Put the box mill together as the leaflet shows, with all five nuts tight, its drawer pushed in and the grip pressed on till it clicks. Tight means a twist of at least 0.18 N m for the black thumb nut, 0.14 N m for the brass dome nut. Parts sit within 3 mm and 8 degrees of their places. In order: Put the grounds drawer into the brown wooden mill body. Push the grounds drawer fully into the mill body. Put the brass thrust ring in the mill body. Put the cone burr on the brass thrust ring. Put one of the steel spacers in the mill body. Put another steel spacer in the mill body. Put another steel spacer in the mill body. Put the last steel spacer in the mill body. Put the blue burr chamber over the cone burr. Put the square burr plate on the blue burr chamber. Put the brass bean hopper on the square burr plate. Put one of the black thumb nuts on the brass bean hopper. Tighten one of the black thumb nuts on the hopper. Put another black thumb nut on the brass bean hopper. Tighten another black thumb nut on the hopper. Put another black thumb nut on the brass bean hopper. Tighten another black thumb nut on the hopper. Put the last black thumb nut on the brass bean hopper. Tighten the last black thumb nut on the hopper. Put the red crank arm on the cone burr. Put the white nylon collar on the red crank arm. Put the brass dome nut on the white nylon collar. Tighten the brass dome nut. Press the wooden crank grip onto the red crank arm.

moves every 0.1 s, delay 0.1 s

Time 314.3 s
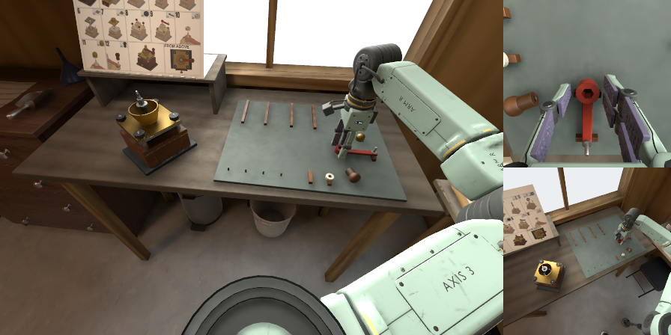C548 R565612371500600500512500599038e583564283

R500500500500500500465
hold
hold
hold
hold
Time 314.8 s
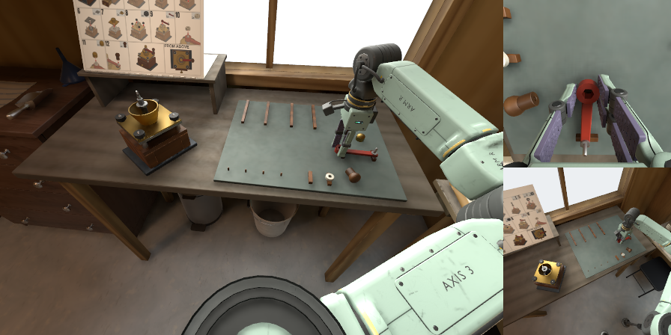C548 R565612371500600500513500599028e583564283

hold
R485488501500507500500
R468478502500514500500
R455475503500519500500
R449479503500522500500
R448481503500523501500
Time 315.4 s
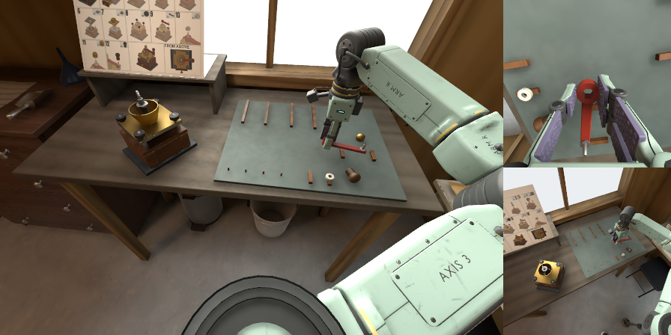C548 R549603372500600500537500593028e580557288

R447481503500523501500
R447481503500523501500
R446481503500523500500
R448482503499523500500
R447482503499524501500
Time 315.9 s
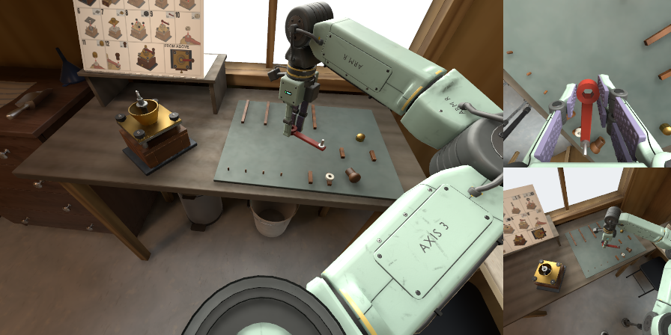C548 R521593373500600500572500570028e570548299

R446481503500524501500
R448481503501523500500
R447481503500523500500
R447482504500523500500e467486522
R447482504500523500500e467496525
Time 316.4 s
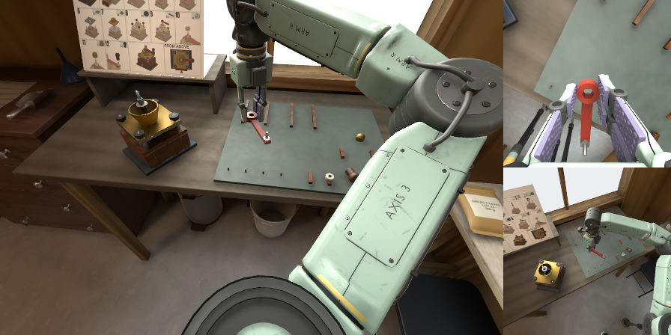C548 R493584375500600500594500533028e554538311

R448482503500523501500e466496523
R446481503500524501500e462490519
R448481503501523500500e460492519
R448481503501523500500e459498519
R447483503500523500500
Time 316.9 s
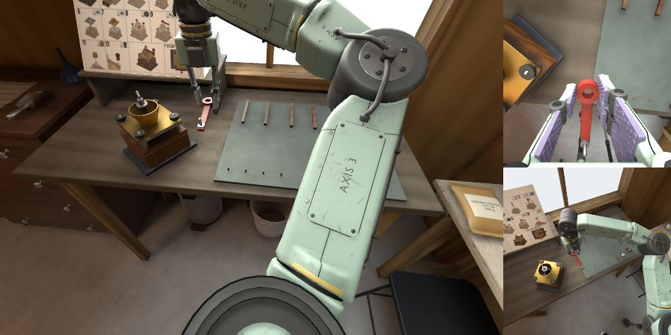C548 R465574377500600500600500491028e533536322

R448483503500523500500
R448481503501523500500
R447480503501523501500
R447482503501523501500
R452487503501521500500
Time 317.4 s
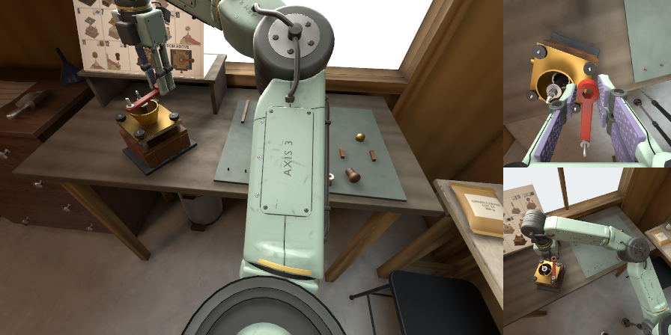C548 R437564378499600500587500451028e506531326

R460491502501517500500
R476495501501510500500
R491498501501504501500
R500499501500501501500
hold
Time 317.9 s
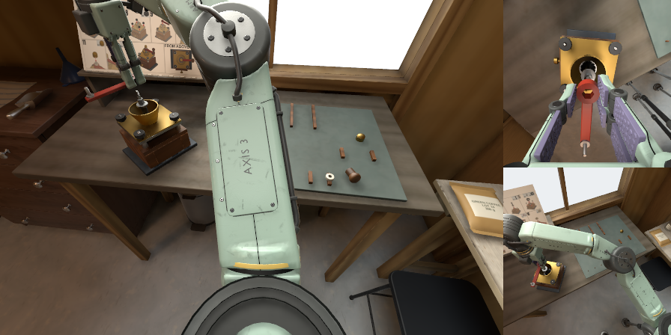C548 R426562379499600501578501437028e493531325

hold
hold
hold
R500505500
R500511500
R500517500
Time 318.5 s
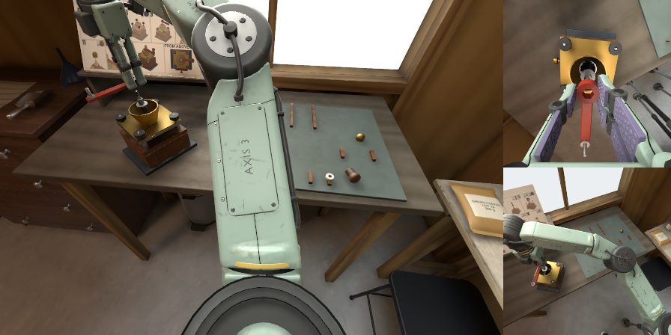C548 R426564379499600501578501437028e494531326

R500518500
R500517500
R500514500
R500508500
hold
